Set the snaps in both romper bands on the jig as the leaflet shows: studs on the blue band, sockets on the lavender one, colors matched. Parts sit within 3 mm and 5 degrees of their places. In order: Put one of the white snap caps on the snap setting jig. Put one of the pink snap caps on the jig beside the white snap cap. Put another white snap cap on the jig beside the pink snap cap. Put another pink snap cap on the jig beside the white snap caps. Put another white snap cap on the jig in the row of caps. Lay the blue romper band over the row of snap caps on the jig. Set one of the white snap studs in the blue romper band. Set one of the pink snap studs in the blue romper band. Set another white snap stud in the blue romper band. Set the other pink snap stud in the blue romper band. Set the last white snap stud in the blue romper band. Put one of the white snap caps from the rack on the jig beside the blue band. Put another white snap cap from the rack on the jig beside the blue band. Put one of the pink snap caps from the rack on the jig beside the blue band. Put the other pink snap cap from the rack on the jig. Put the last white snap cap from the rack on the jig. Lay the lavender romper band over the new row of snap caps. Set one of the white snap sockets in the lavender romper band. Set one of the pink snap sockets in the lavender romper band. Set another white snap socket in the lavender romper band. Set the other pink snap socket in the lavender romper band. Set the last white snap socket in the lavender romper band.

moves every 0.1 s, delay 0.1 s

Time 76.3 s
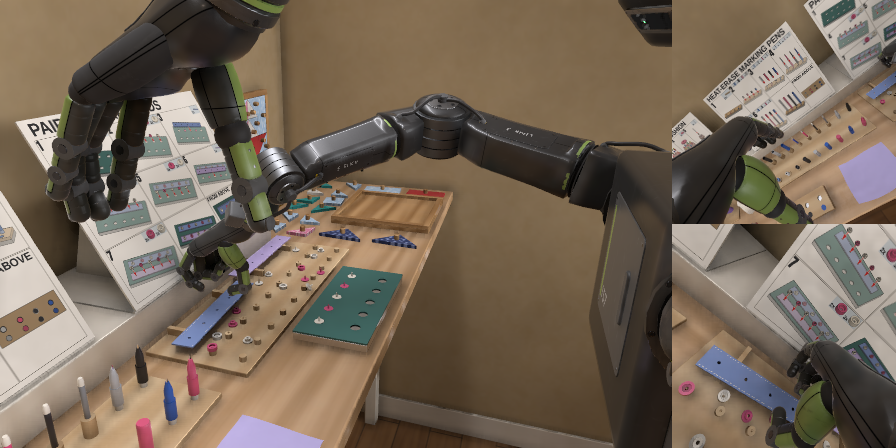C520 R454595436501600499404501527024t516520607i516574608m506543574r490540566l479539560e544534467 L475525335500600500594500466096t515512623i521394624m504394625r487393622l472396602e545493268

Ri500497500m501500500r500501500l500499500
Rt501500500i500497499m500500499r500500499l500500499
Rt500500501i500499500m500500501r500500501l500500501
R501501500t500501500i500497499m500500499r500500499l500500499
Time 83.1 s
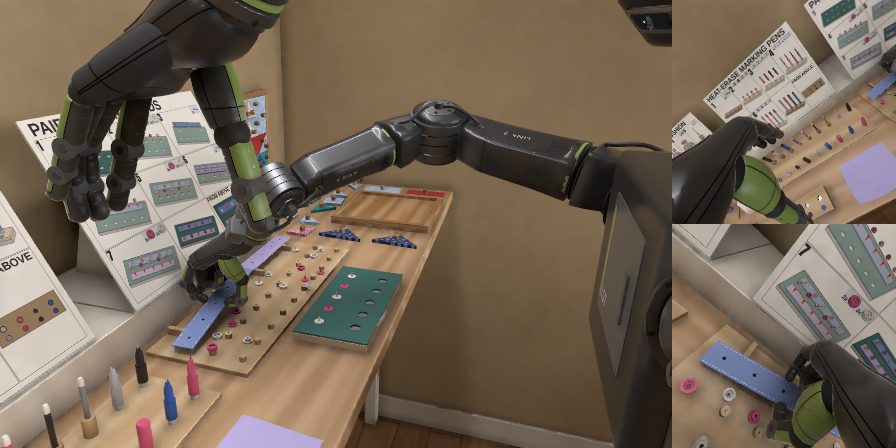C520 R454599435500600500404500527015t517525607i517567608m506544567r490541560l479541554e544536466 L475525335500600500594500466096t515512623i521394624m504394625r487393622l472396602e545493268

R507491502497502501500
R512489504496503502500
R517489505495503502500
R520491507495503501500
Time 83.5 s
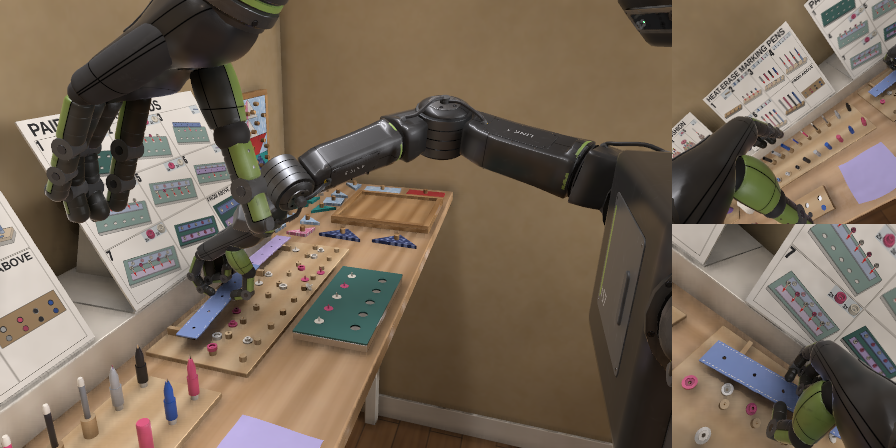C520 R458596436498600495405499531015t517525607i517567608m506544567r490541560l479541554e546535470 L475525335500600500594500466096t515512623i521394624m504394625r487393622l472396602e545493268

R522492507495502501500
R522495507497501501500t500505498i501495498r499501499l500500499
R522498507m500501499r499501498
R523500506499501500500t500506498i501494498m500501498l500500498
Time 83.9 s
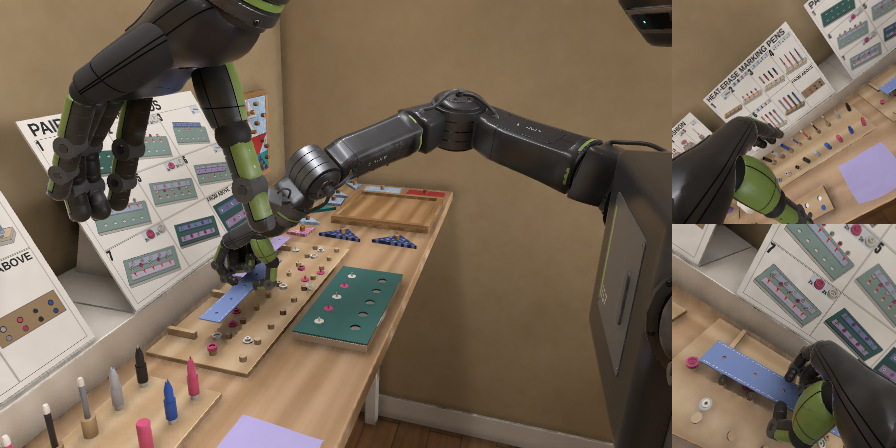C520 R466594439496599490406499533014t517526606i517567608m506544567r490542559l479541554e554533478 L475525335500600500594500466096t515512623i521394624m504394625r487393622l472396602e545493268

R522500506
R522500506m500501497r500501498l500501498
R522500507499500500500
R522499507e517497511
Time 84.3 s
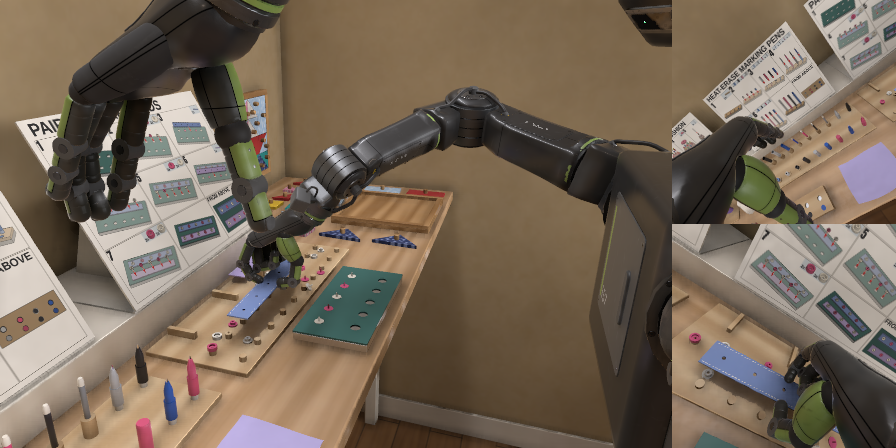C520 R476594441495599489406499534013t517527606i518565608m506545564r490542557l478542552e561533483 L475525335500600500594500466096t515512623i521394624m504394625r487393622l472396602e545493268

R523499506t501506499i501495498
R523499506
R522499507499501500500
R522499506
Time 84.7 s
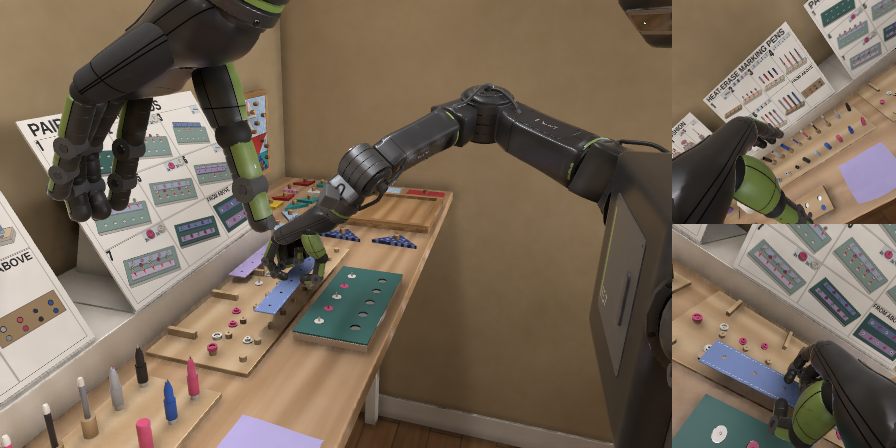C520 R485594444495599488406499534011t517529606i518564607m506545563r490543557l478542551e569532488 L475525335500600500594500466096t515512623i521394624m504394625r487393622l472396602e545494268

R523499506
R523499506499500500500
R522500506
R521505505
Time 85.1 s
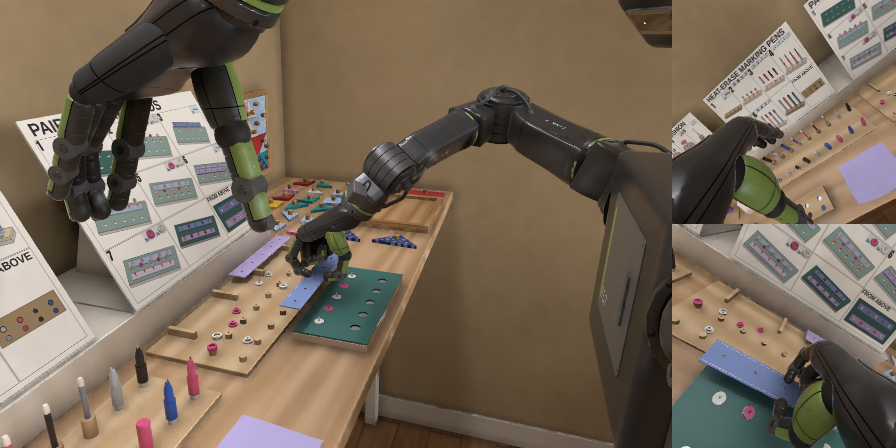C520 R495594446495599487406500535011t518529606i518564607m506545563r490543557l478542551e577533493 L475525335500600500594500466096t515512623i521394624m504394625r487393622l472396602e545494268

R518510505
R512510503t500505498i501495498r500501499
R507505501
R503501501
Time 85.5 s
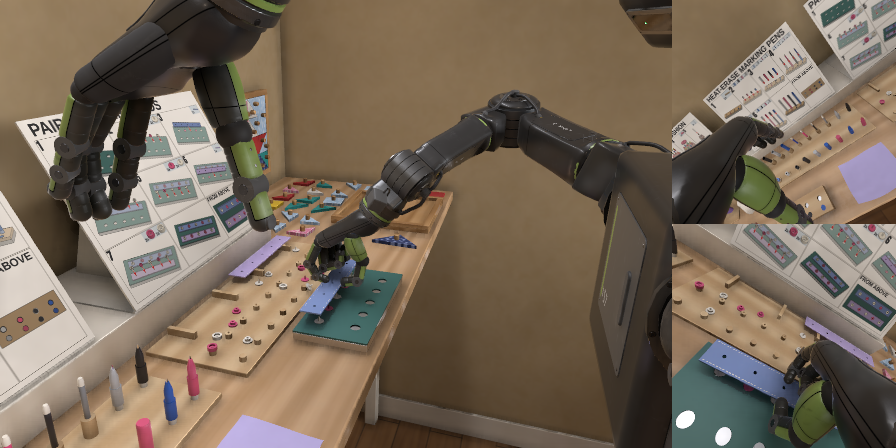C520 R501598448495599487406500535010t518530606i518564607m506545563r490543556l478542551e584536496 L475525335500600500594500466096t515512623i521394624m504394625r487393622l472396602e545494268

hold
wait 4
R500500499
hold
hold
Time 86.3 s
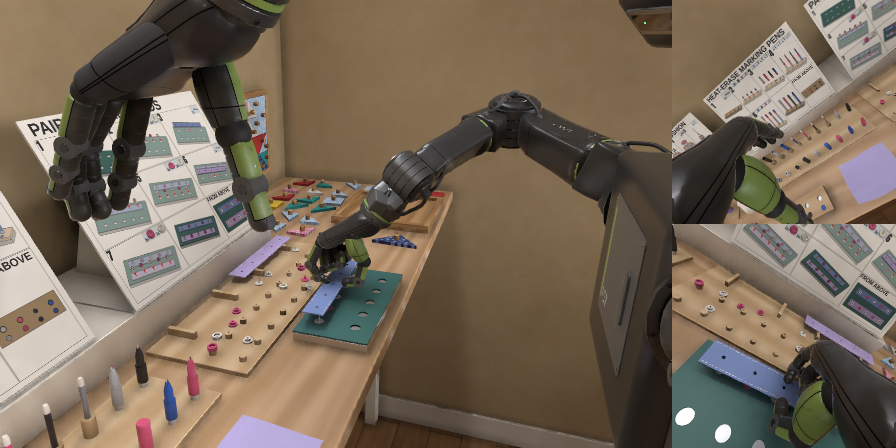C520 R501598448495599487406500535010t517530606i518564608m506545563r490544556l478542551e584536496 L475525335500600500594500466096t515512623i521394624m504394625r487393622l472396602e545494268

hold
R502499500
R503500500500501500500
R504502500501502500500
R504503499
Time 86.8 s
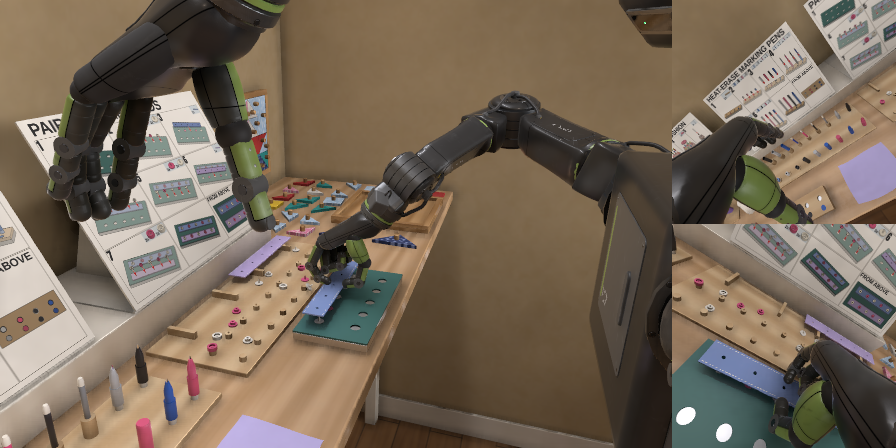C520 R502599448495599487407500536010t517530606i518564608m506545563r490544556l478542551e584536496 L475525335500600500594500466096t515512623i521394624m504394625r487393622l472396602e545494268

R504503499500502500500
R503502500
R503501500
R502500500501500500500
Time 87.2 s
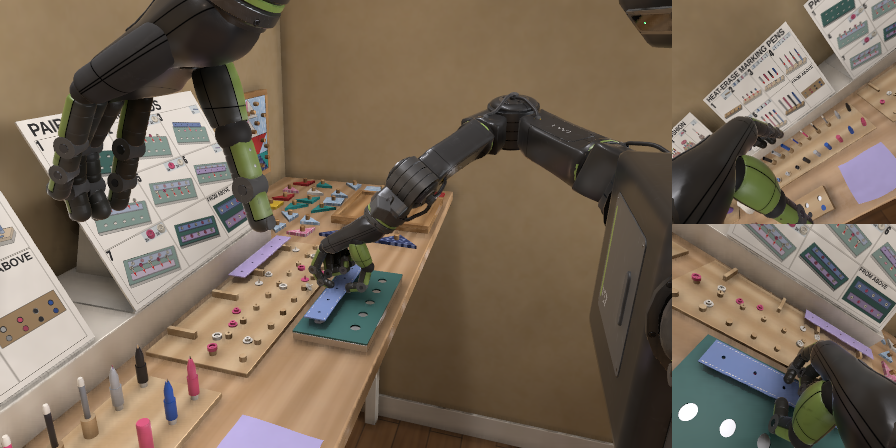C520 R503600448495599487408500538010t517530606i518564608m506545563r490544556l478542551e584537496 L475525335500600500594500466096t515512623i521394624m504394625r487393622l472396602e545494268

hold
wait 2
R500500500
R500501500
R500501500
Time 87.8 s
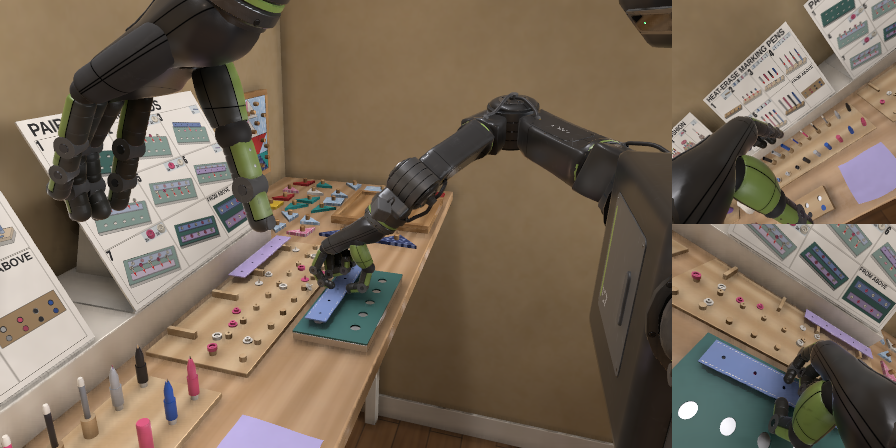C520 R503601448495599488408500538010t517530606i518564608m506545563r490544556l478542551e584537496 L475525335500600500594500466096t515512623i521394624m504394625r487393622l472396602e545494268

R500501500
hold
hold
hold
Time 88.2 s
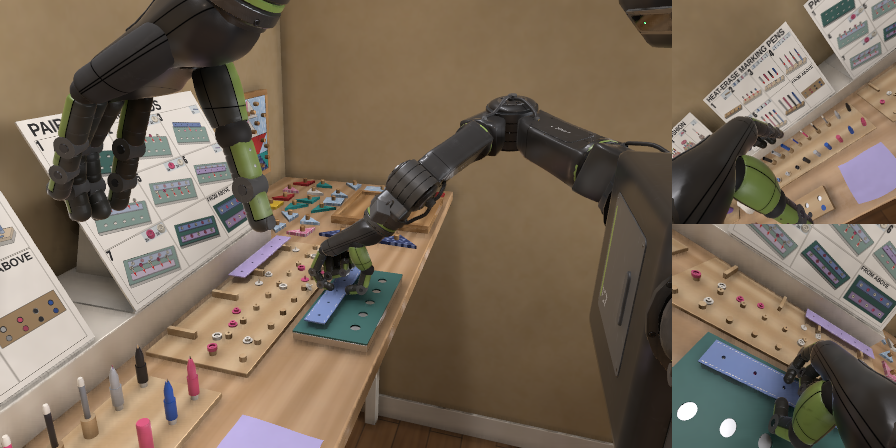C520 R503601448495599488408500538010t517530606i518564608m506545563r490544556l478542551e583537496 L475525335500600500594500466096t515512623i521394624m504394625r487393622l472396602e545494268

hold
R501500500
R501501500
R501502500
R501501500499500500500
R500501500
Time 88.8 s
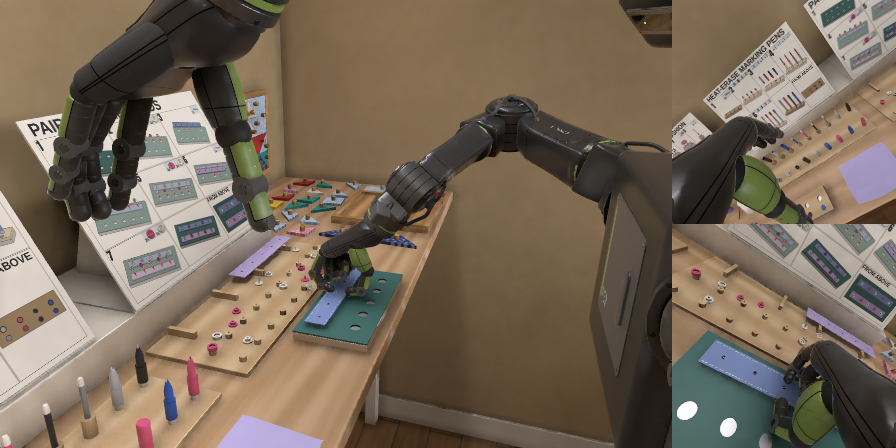C520 R503602448495599488408500538010t517530606i518564608m506545563r490544556l478542551e583538496 L475525335500600500594500466096t515512623i521394624m504394625r487393622l472396602e545494268

Re499497499
R501499499
hold
hold
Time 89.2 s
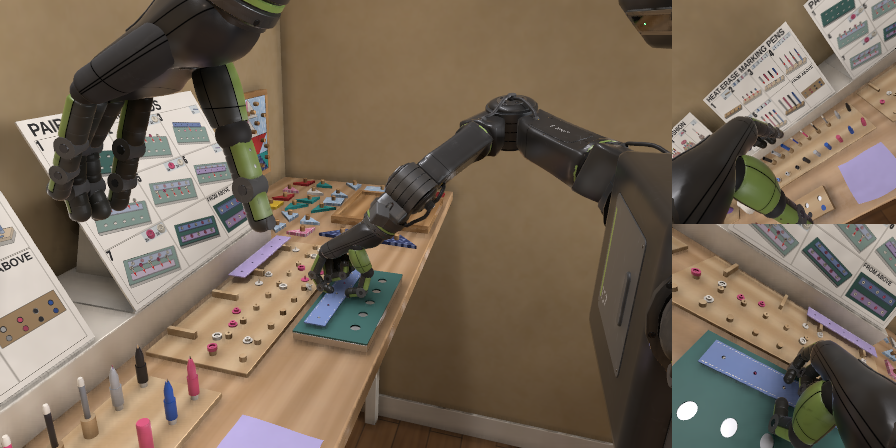C520 R503603448495599487408500538010t517530606i518564608m506545563r490544556l478542551e583537496 L475525335500600500594500466096t515512623i521394624m504394625r487393622l472396602e545494268

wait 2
R500500501
R500501501
R501502500
R501501500501500500500
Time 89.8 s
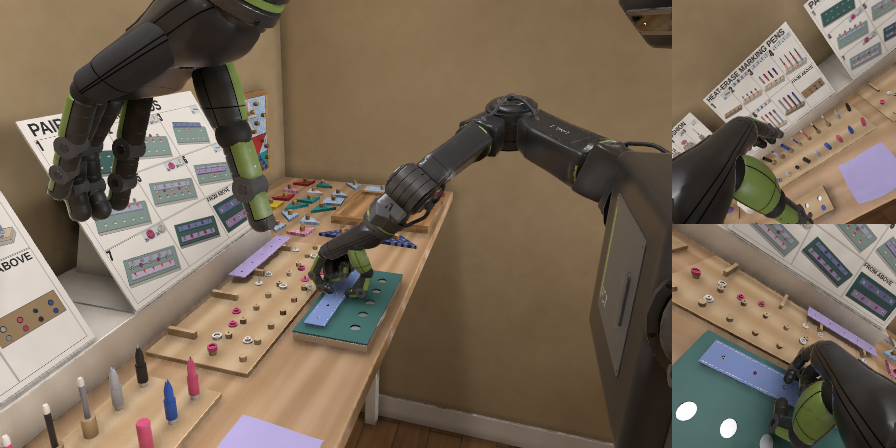C520 R503603448495599487408500538010t517530606i518564608m506545563r490544556l478542551e583537496 L475525335500600500594500466096t515512623i521394624m504394625r487393622l472396602e545494268

R501500500
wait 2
Rt500504498m500499501r500499501
Rt500501499i500498499m500499505r500498504l500500502
Rt500497501i499502500m500500507r500498507l501497505
Rt500496501i499504500m500499509r500498508l501497507
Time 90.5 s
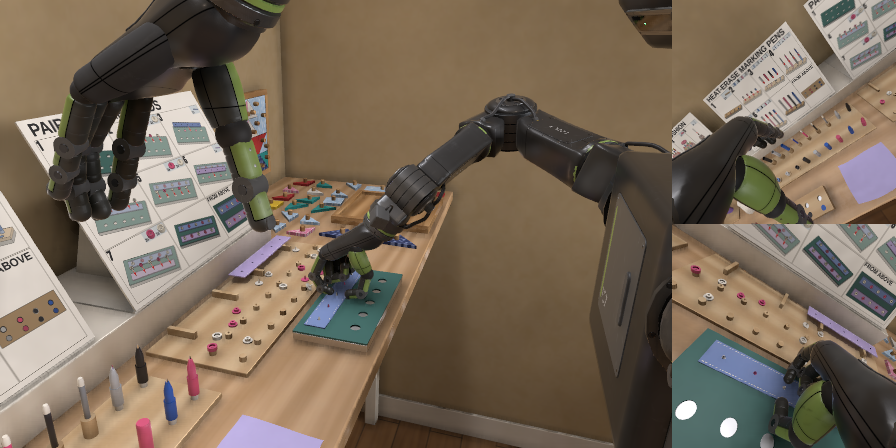C520 R503603448495599488408500538009t517530606i518564608m506544564r490542557l478542551e583537496 L475525335500600500594500466096t515512623i521394624m504394625r487393622l472396602e545494268

Rt500496501m500499507
Rt500497500i500504500m500500502r500499503l500500504
Ri499504501m500500502r500500502l500500502
hold
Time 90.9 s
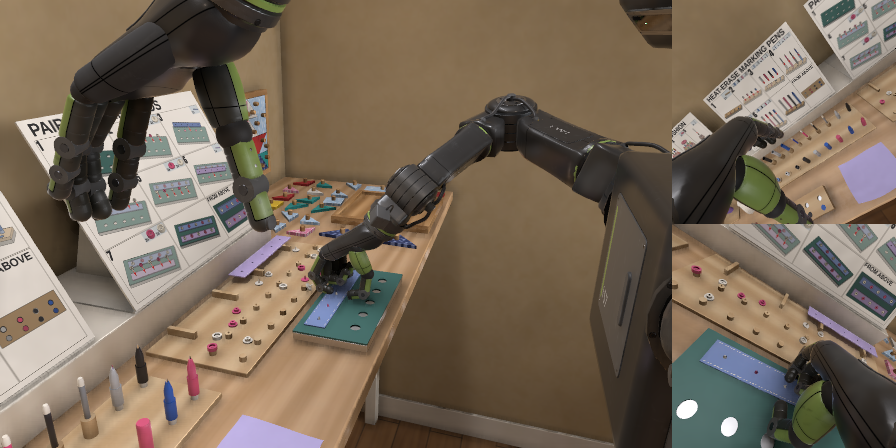C520 R503603448495599488408500538013t517526607i518566607m506543573r490540565l479539558e583537496 L475525335500600500594500466096t515512623i521394624m504394625r487393622l472396602e545494268

hold
Rt500501500i499504502
hold
hold
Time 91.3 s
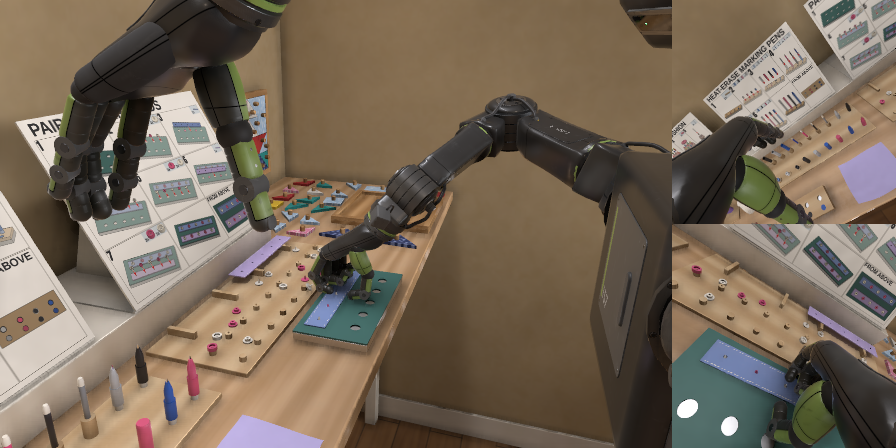C520 R503603448495599488408500538014t517526606i517566607m506543574r490540566l479539560e583537496 L475525335500600500594500466096t515512623i521394624m504394625r487393622l472396602e545494268

Ri499504502
hold
Ri499505502
hold
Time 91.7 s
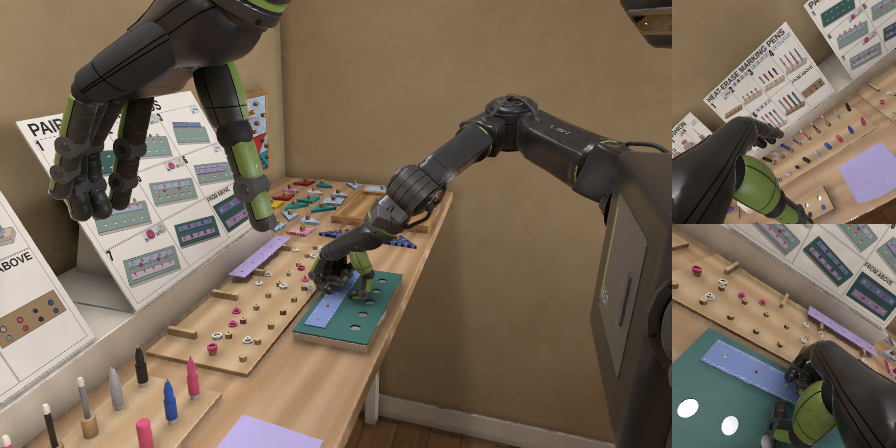C520 R503603448495599488408500538013t517527606i517567607m506543574r490540566l479539560e583537496 L475525335500600500594500466096t515512623i521394624m504394625r487393622l472396602e545494268

hold
R499500501
hold
hold
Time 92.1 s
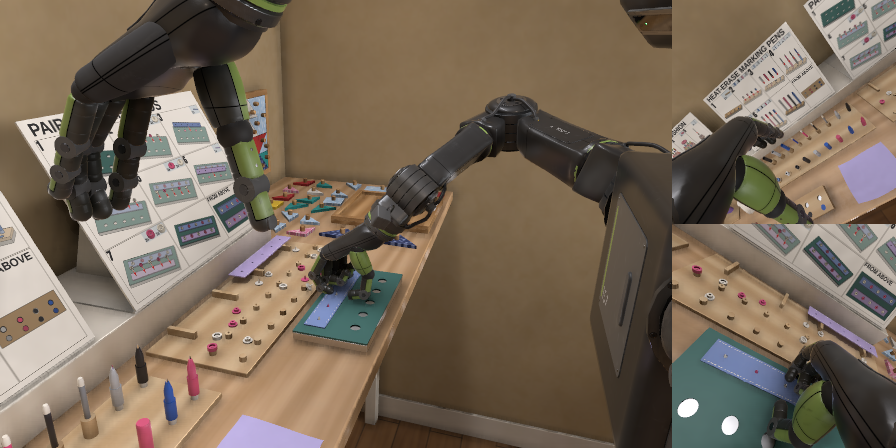C520 R503603448495599488408500538013t517527606i517567607m506543574r490540566l479539560e583537496 L475525335500600500594500466096t515512623i521394624m504394625r487393622l472396602e545494268

Ri499506502
hold
Ri499506503
R498500502
hold
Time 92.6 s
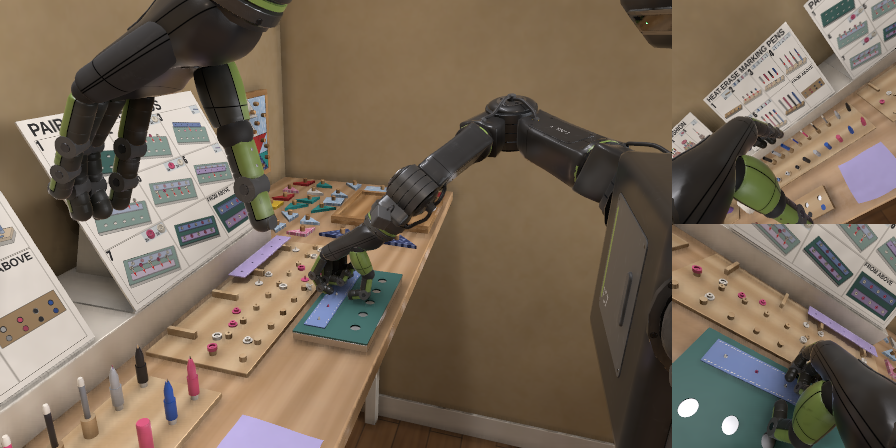C520 R503603448495599488408500538013t517527606i517567607m506543574r490540566l479539560e583537496 L475525335500600500594500466096t515512623i521394624m504394625r487393622l472396602e545494268

hold
Rt499499500
Ri498507503
hold
R499500501
Rt500500501i498508503
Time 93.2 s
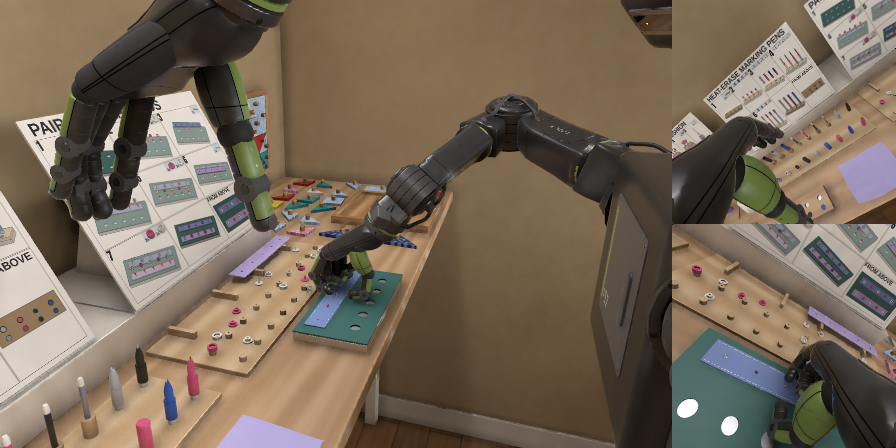C520 R503603448495599488407500538014t517526606i517566608m506543574r490540566l479539560e583537496 L475525335500600500594500466096t515512623i521394624m504394625r487393622l472396602e545494268

Ri498508502
Rt501500500
Rt501500500
hold
hold
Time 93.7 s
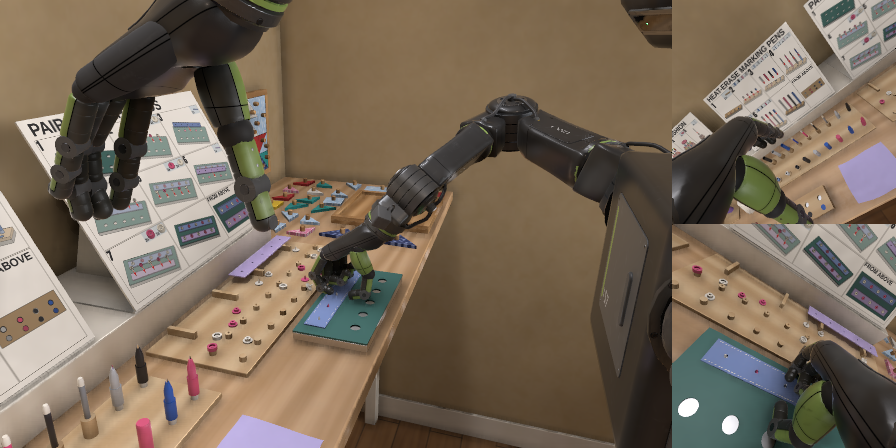C520 R503603448495599488407500538014t517526606i517567608m506543574r490540566l479539560e583537496 L475525335500600500594500466096t515512623i521394624m504394625r487393622l472396602e545494268

R498501502
R497501502
hold
R497501502i498508502
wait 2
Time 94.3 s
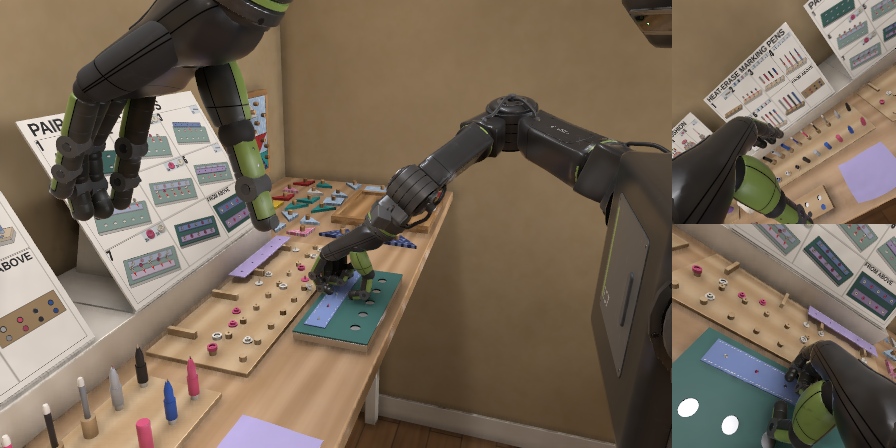C520 R503603448495599488407500538014t517526606i517567608m506543574r490540566l479539560e583537496 L475525335500600500594500466096t515512623i521394624m504394625r487393622l472396602e545494268

hold
Ri498509503
hold
hold
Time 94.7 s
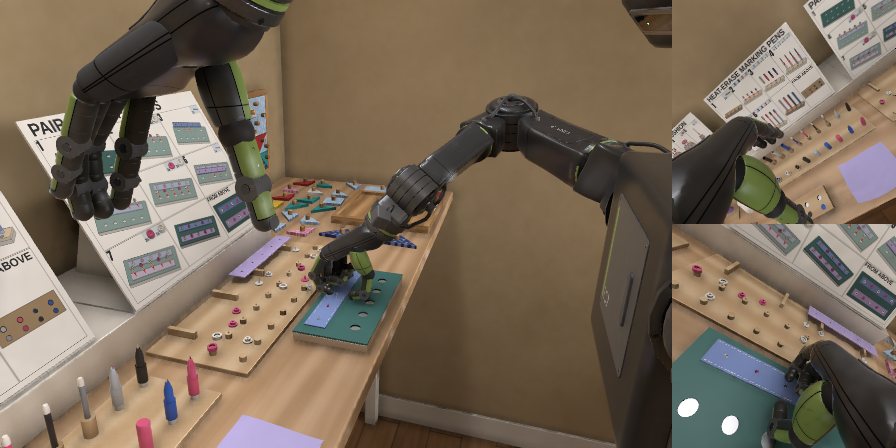C520 R503603448495599488407500538014t517526606i517567608m506543574r490540566l479539560e583537496 L475525335500600500594500466096t515512623i521394624m504394625r487393622l472396602e545494268

Rt500500501
hold
hold
hold
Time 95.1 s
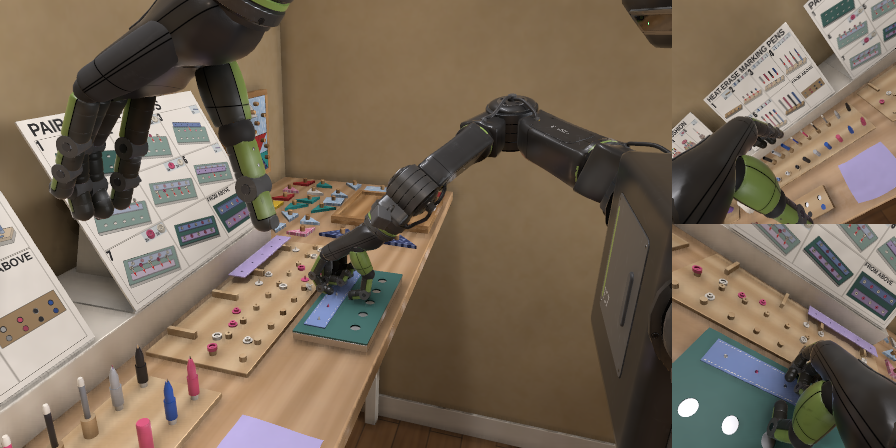C520 R503603448495599488407500538014t517526606i517567608m506543574r490540566l479539560e583537496 L475525335500600500594500466096t515512623i521394624m504394625r487393622l472396602e545494268

R499500501500500500500
hold
hold
hold
Rt499494502i498514502
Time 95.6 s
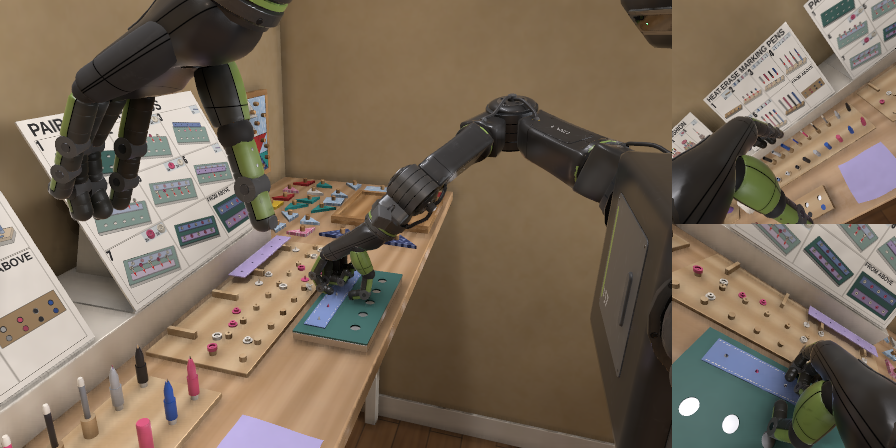C520 R504603448495599488407500538014t517527607i517568608m506543574r490540566l479539560e583537496 L475525335500600500594500466096t515512623i521394624m504394625r487393622l472396602e545494268

Rt499493501i498514501
Rt499493501i498515501
Rt499495500i498514501
Rt499496500i498513502
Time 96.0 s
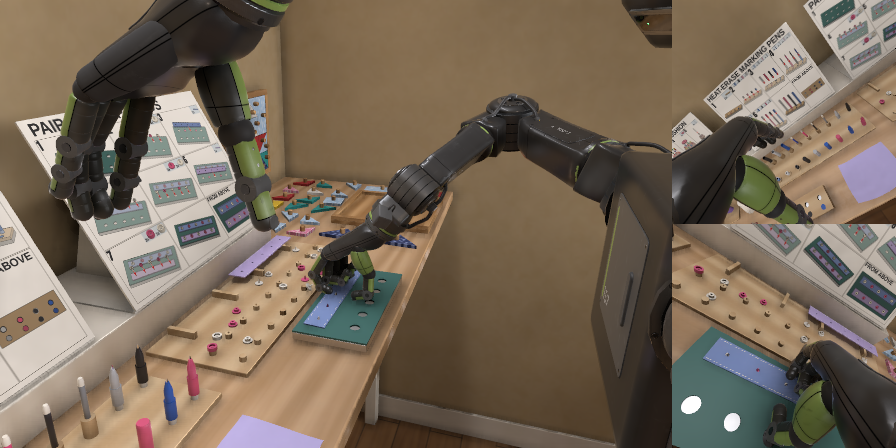C520 R504603448495599488407500538020t517522607i517571607m506543574r490540566l479539560e583537496 L475525335500600500594500466096t515512623i521394624m504394625r487393622l472396602e545494268

hold
Rt500498500
Rt500499500
Rt501500500
Rt500501500i498510503
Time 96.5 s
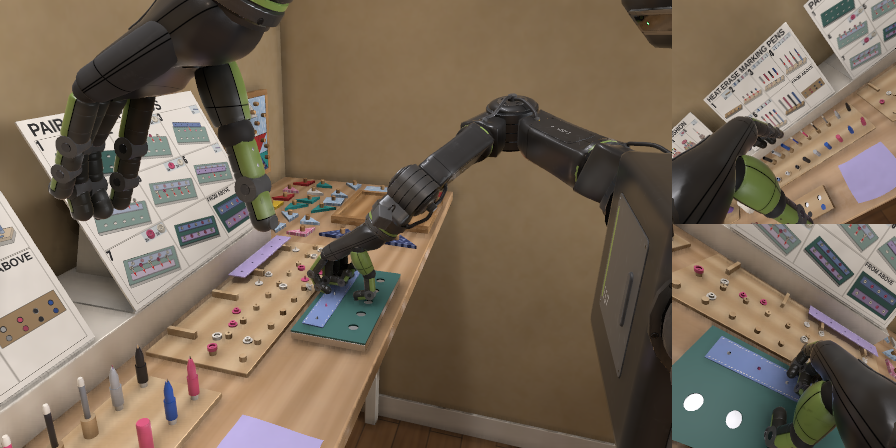C520 R504603448495599488407500538024t516519606i517573607m506543574r490540566l479539560e583537496 L475525335500600500594500466096t515512623i521394624m504394625r487393622l472396602e545494268

Rt501501500
Rt500502500
hold
Ri498508503
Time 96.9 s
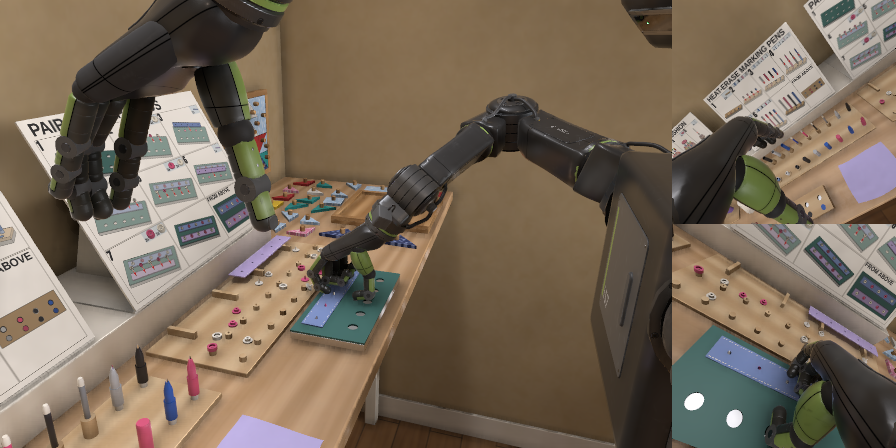C520 R504603448495599488407500538023t517520606i516574607m506543574r490540566l479539560e583537496 L475525335500600500594500466096t515512623i521394624m504394625r487393622l472396602e545494268

R498500502t500501500
R499500501
R500501501t500502500i500500501m500500499r500500499
R500500501499500498500t500504499i500496499m500500497r500500497l500500498
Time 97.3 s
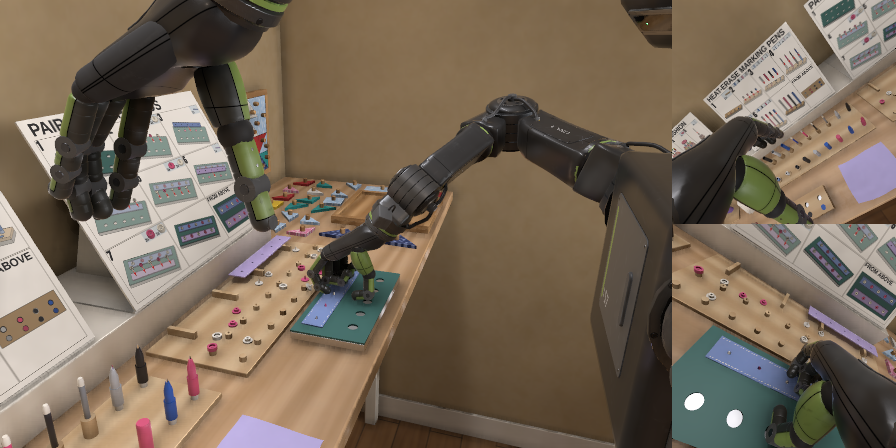C520 R504603448495599488407500538022t516522606i516574608m506543574r490540566l479539560e583537496 L475525335500600500594500466096t515512623i521394624m504394625r487393622l472396602e545494268

R499500501499500496500t501505499i501494498l501500497
R500500500499500495500t500499500i500499500m500500501r500500501l500500501
R501499500498500496500t500497501l500500502
R501499500498500496500i500503502l500500502
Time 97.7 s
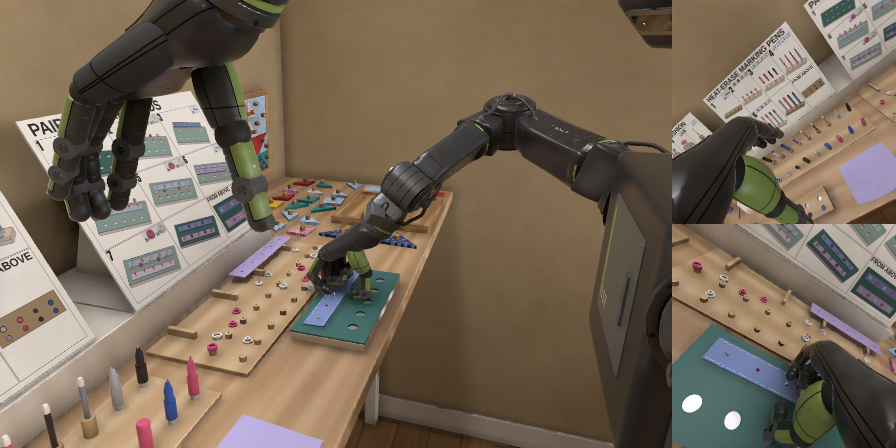C520 R503603448500599486408506538017t517524606i517570606m506543573r490540565l479539559e582537496 L475525335500600500594500466096t515512623i521394624m504394625r487393622l472396602e545494268

R500499500499500495500i499503502
R500500500499500495500i499503502
R500501500499500496500
Ri499503502
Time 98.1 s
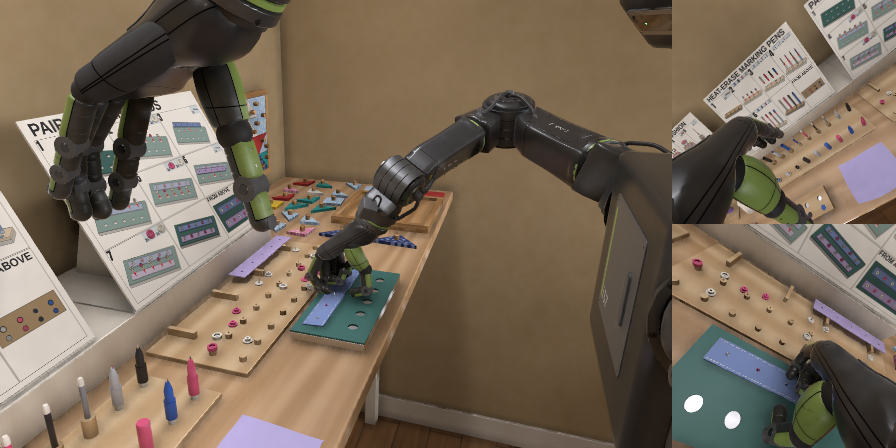C520 R504603448506598484408512538020t517522606i517571607m506543574r490540566l479539560e581536495 L475525335500600500594500466096t515512623i521394624m504394625r487393622l472396602e545494268

R501501500i499504502
hold
hold
Ri499504501
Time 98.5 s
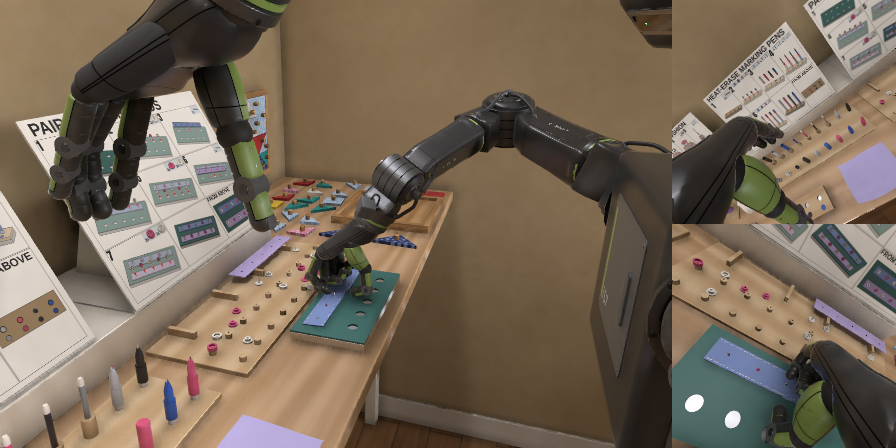C520 R504603448507598484408513537021t517522606i517571608m506544574r490540566l479539560e581535495 L475525335500600500594500466096t515512623i521394624m504394625r487393622l472396602e545494268

hold
hold
hold
hold
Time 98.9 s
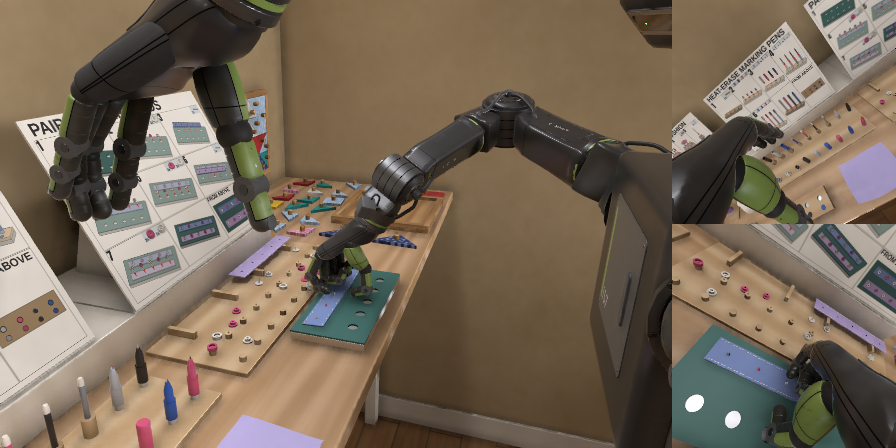C520 R504603448507598484408513537021t517522606i517572608m506544574r490540566l479539560e581535495 L475525335500600500594500466096t515512623i521394624m504394625r487393622l472396602e545494268

hold
R501501500500501500500
R501502500501501503500
R501502501502500505500
R501502501502500506500i500502501
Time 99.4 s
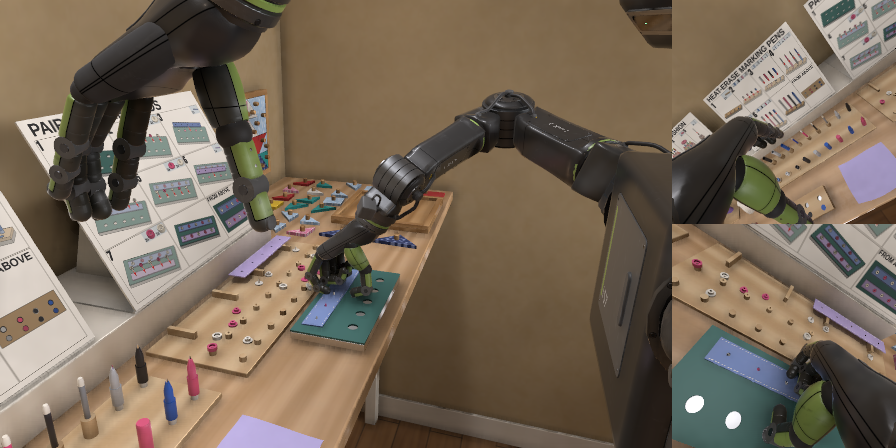C520 R504603448505599484408511538021t517522606i517573608m506544574r490540566l479539560e581536495 L475525335500600500594500466096t515512623i521394624m504394625r487393622l472396602e545494268

R501502501502500506500
R502501500502500505500
R501501500502500505500i499502501
R501501500501500504500
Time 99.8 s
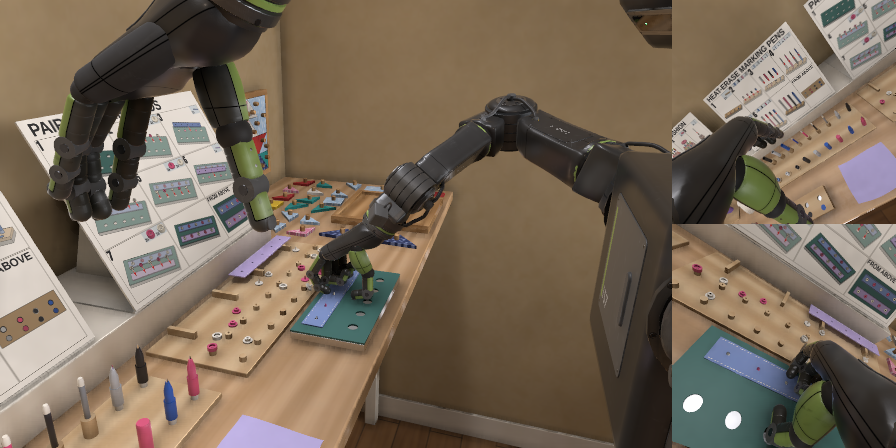C520 R504603448497599487408502538022t517522607i517573608m506544574r490540566l479539560e583537496 L475525335500600500594500466096t515512623i521394624m504394625r487393622l472396602e545494268

R501501500501500502500
hold
Ri500501501
hold
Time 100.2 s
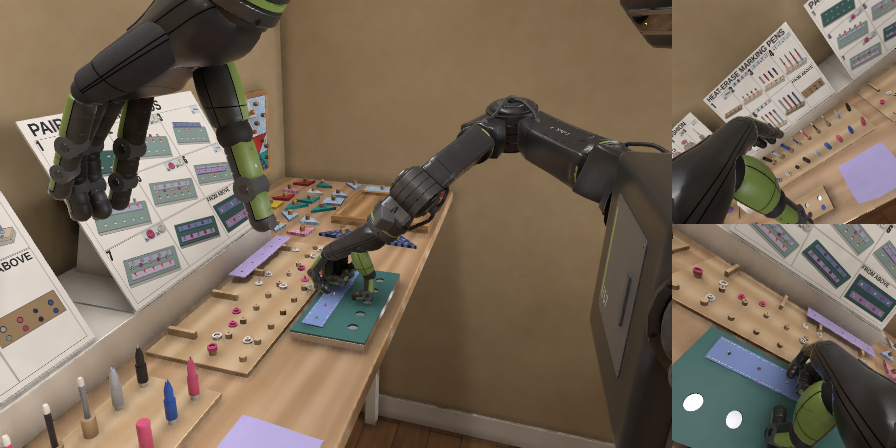C520 R503603448493599489407498538021t517522606i517573608m506544574r490540566l479539560e584538496 L475525335500600500594500466096t515512623i521394624m504394625r487393622l472396602e545494268

hold
R500502500
R500504500
Ri499500501
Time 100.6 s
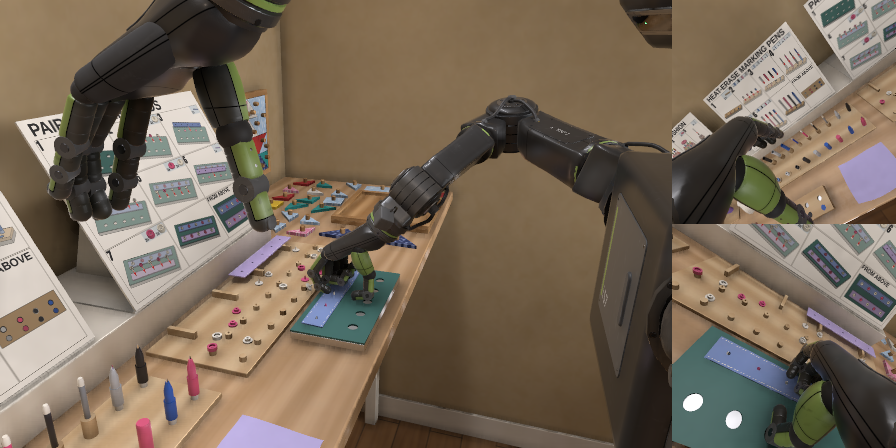C520 R503603448493599489408498538021t517522606i517573608m506544574r490540566l479539560e584538496 L475525335500600500594500466096t515512623i521394624m504394625r487393622l472396602e545494268

R501505500
hold
hold
Rt500500502
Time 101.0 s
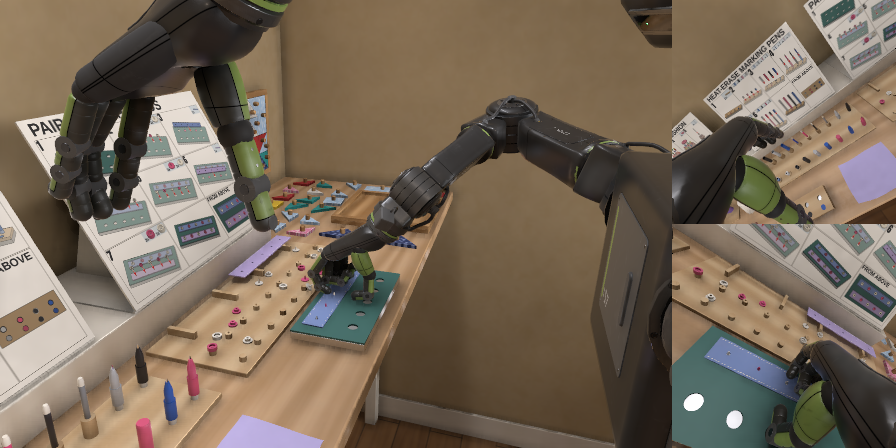C520 R503603448493599489407498538021t516522606i517572608m506544574r490540566l479539560e583538496 L475525335500600500594500466096t515512623i521394624m504394625r487393622l472396602e545494268

R500505500
hold
hold
Rt501500502
hold
Ri500501500
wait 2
R501507501500500501500
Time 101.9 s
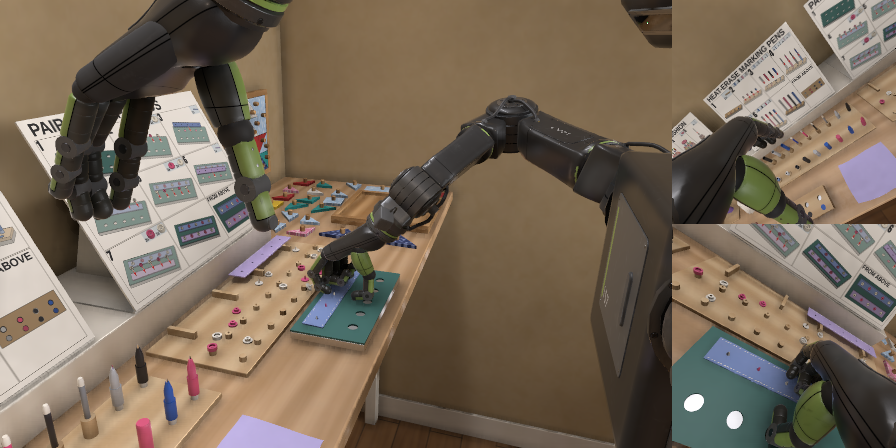C520 R503603448493599489407498538021t516522606i517572608m506544574r490540566l479539560e583538496 L475525335500600500594500466096t515512623i521394624m504394625r487393622l472396602e545494268

R500508500
R500510500
Rt502500503
hold
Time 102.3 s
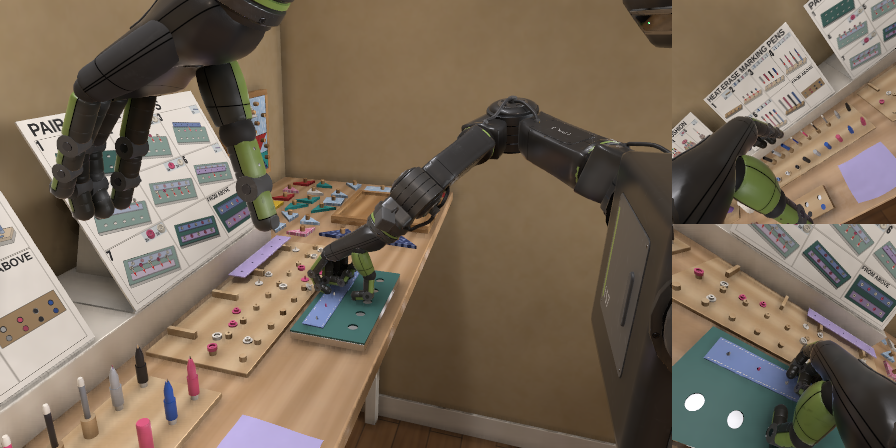C520 R503603447492599489407497538021t516522605i517572608m506544574r490540566l479539560e583538496 L476525334500600500594500466096t515512623i521394624m504394625r487393622l472396602e545494268

R500510501
R500511501
R499511501i499501501
R498510501t502499504
hold
R498511501t503500504
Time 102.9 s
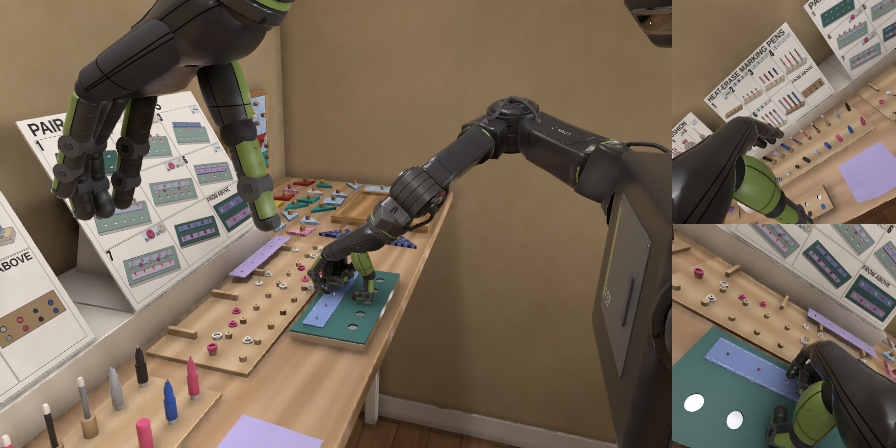C520 R503603448493599489407497538022t516521606i517572608m506544574r490540566l479539560e583538496 L476525334500600500594500466096t515512623i521394624m504394625r487393622l472396602e545494268

R498511501
hold
R499510501
hold
Rt503502503i499502500
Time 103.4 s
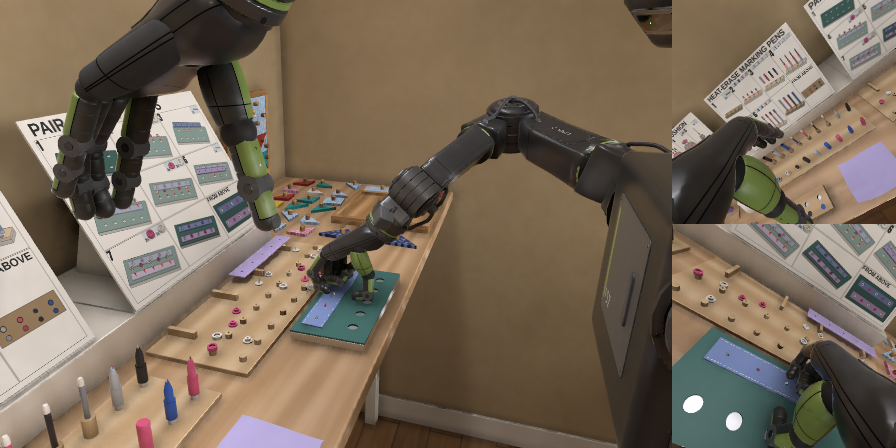C520 R503603448493599488407498538022t516521606i517571608m506544574r490540566l479539560e583538496 L476525334500600500594500466096t515512623i521394624m504394625r487393622l472396602e545494268

hold
hold
Rt503503503
R498501501500500500500
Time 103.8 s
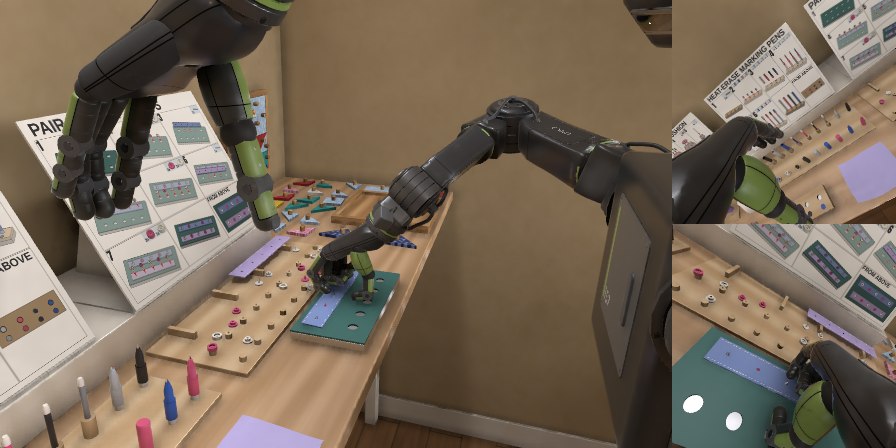C520 R503603448493599488407498538022t516521606i517572607m506544574r490540566l479539560e583538496 L476525334500600500594500466096t515512623i521394624m504394625r487393622l472396602e545494268

hold
Rt502502501
R500502500t501501500i499503501
Rt501500500
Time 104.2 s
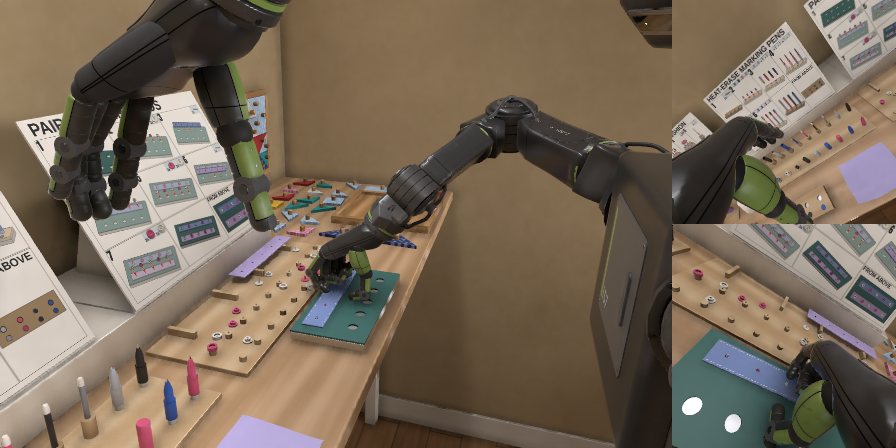C520 R503603448493599488407498537019t518523608i517571607m506544574r490540566l479539560e583538496 L475525335500600500594500466096t515512623i521394624m504394625r487393622l472396602e545494268

R500499500500500500500t500499500
hold
Rt499498499i499503501
Rt498499499i499503502
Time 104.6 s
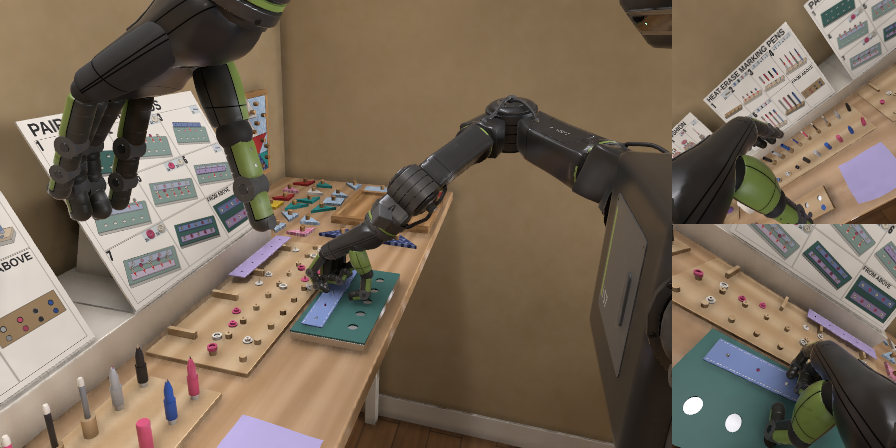C520 R503603448493599488407498537019t519523608i517571607m506544574r490540566l479539560e583538496 L475525335500600500594500466096t515512623i521394624m504394625r487393622l472396602e545494268

Rt498499499
hold
Ri499504501
hold
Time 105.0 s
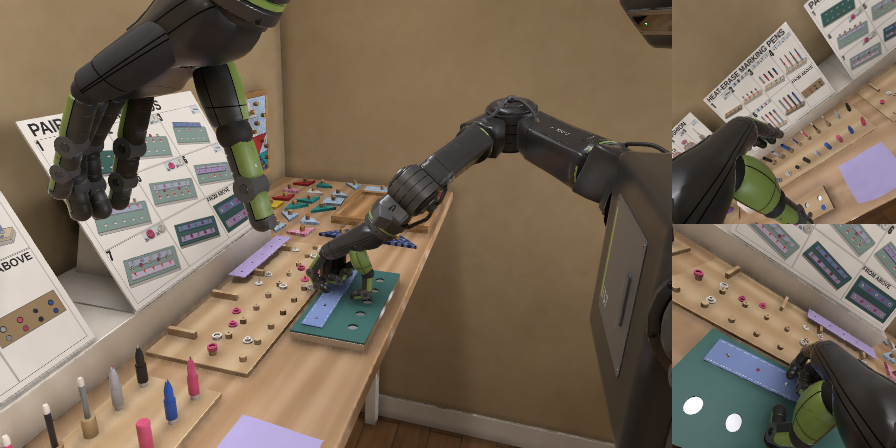C520 R503603448493599488407498537020t517522607i517571608m506544574r490540566l479539560e583538496 L475525335500600500594500466096t515512623i521394624m504394625r487393622l472396602e545494268

Rt500496500i499508501
Ri498508501
Ri498509501
hold
